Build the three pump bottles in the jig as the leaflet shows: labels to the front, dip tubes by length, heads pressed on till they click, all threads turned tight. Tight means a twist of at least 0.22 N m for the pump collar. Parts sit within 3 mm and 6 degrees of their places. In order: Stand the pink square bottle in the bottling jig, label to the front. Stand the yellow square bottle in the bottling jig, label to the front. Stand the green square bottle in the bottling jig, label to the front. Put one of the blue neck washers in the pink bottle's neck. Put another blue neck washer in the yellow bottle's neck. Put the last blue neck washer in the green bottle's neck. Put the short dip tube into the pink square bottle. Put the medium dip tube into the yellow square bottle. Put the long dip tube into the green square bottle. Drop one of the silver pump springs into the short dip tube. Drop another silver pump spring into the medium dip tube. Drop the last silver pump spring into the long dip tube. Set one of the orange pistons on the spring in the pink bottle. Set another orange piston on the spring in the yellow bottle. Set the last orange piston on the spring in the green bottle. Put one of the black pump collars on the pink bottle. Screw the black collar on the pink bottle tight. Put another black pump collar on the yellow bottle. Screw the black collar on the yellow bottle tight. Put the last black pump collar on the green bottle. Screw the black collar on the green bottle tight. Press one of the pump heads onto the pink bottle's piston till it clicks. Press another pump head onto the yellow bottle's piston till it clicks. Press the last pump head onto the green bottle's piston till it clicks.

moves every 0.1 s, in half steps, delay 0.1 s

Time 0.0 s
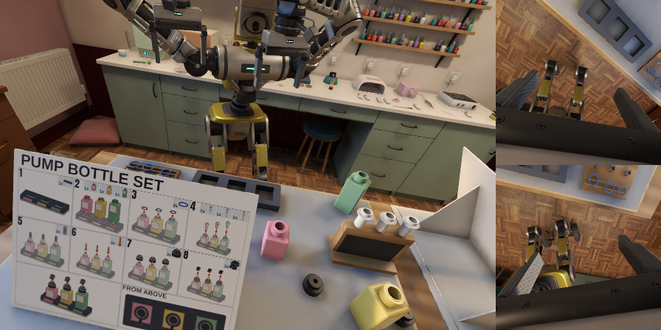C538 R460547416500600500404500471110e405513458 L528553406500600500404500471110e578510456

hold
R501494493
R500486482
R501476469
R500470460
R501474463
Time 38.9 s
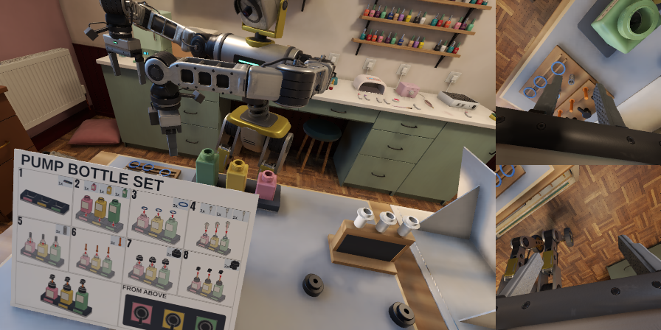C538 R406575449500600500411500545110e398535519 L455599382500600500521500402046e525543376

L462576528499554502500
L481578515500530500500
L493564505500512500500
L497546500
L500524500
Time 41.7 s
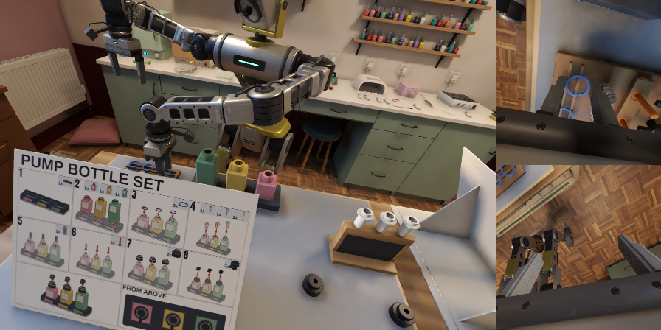C538 R406575449500600500411500545110e398536519 L448626388500600500486500401046e519557380

L500492500
L499480502
L499472502
L500472500
L500482500
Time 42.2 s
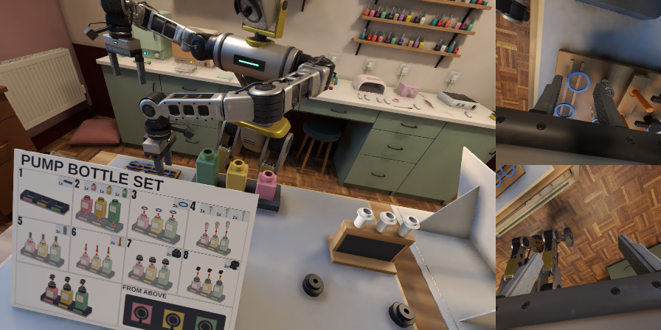C538 R406575449500600500411500545110e398535519 L448621388500600500486500401046e519554380

hold
hold
L500516500
L500530500
L499534502
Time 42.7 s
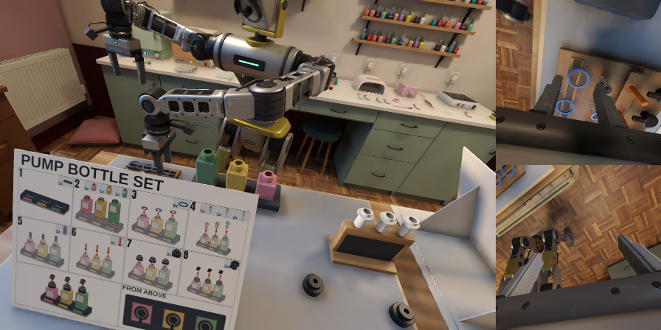C538 R406575449500600500411500545110e398536519 L448622388500600500486500401046e519555380

L499528502
L500516500
hold
hold
L500500500500500500487
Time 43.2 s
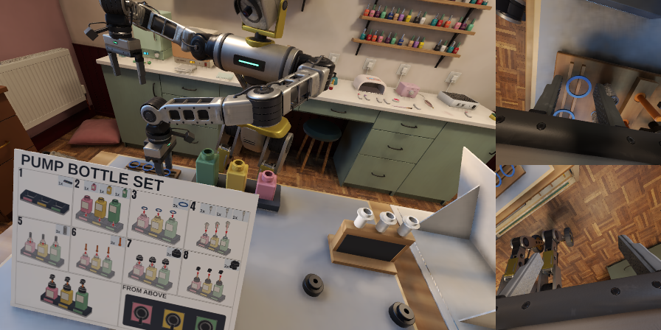C538 R406575449500600500411500545110e398536519 L448627388500600500486500401046e518557380

hold
hold
hold
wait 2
L503476500
L509452502
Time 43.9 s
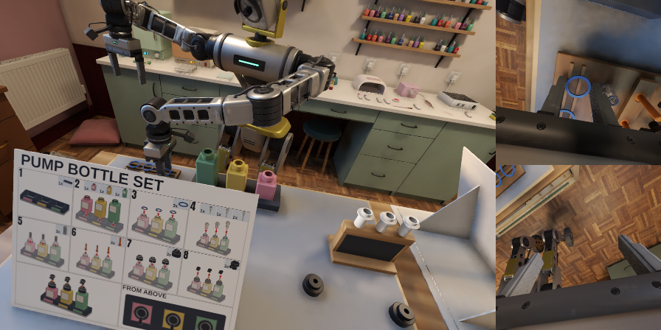C538 R406575449500600500411500545110e398536519 L448626388500600500486500401035e519556380

L532436515
L560432529
L586446538
L602462547
L609470548
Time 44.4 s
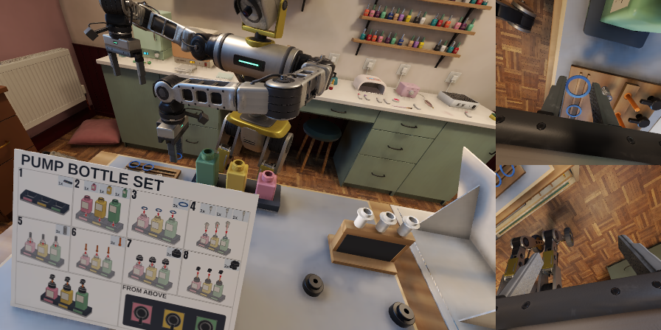C538 R406575449500600500411500545110e398536519 L463611395499600500486499401035e533546371

L610472541
L615470524
L615468505
L612468482
L608468459
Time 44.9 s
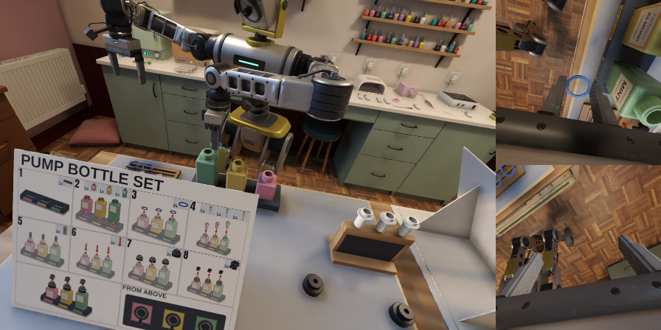C538 R406575449500600500411500545110e398536519 L493602402499600500486499401035e559541365

L600468438
L590470425
L584472417e619496528
L580478416e606496534
L568502426e580514530
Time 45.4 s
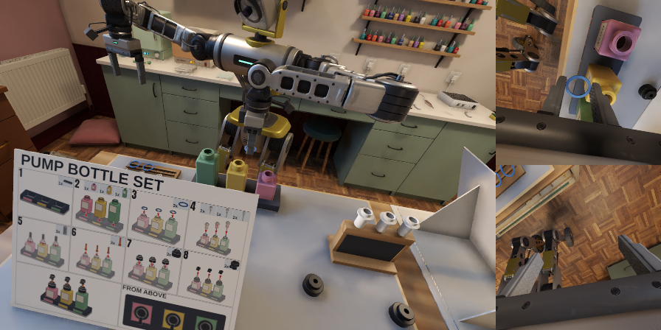C538 R406575449500600500411500545110e398536519 L519594383499600500486500401035e593540371

L552530441498498499500e557524523
L529544467
L511540488
L501524498
hold
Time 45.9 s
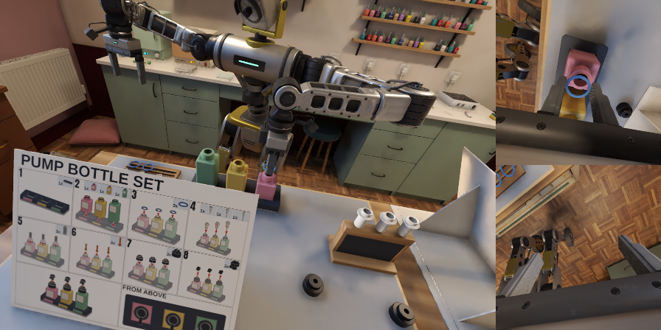C538 R406575449500600500411500545110e398536519 L528601373500600500487500401035e601545374

hold
hold
L503504497
L502508494
L501512496
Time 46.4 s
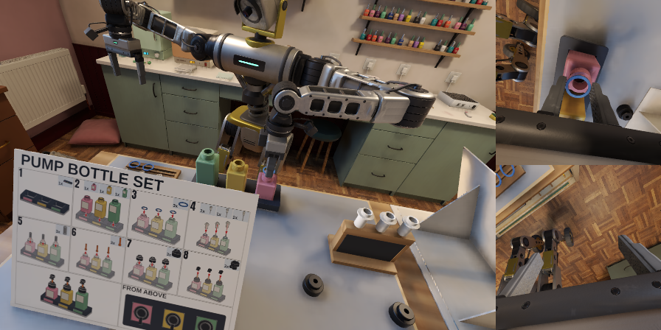C538 R406575449500600500411500545110e398536519 L529603372500600500487500401035e601545374

L501512498
hold
L500502500500500500510
hold
hold
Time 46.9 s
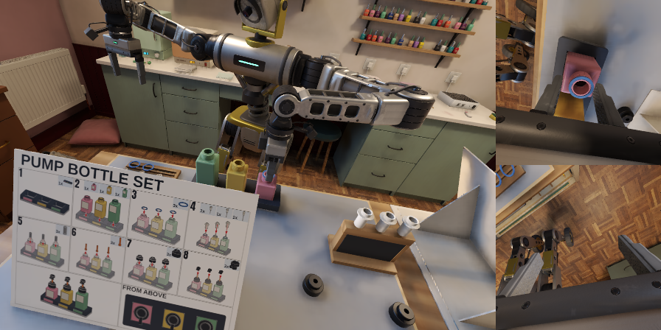C538 R406575449500600500411500545110e398536519 L529604372500600500487500401045e601546374

hold
hold
L500496500
L500494500
hold
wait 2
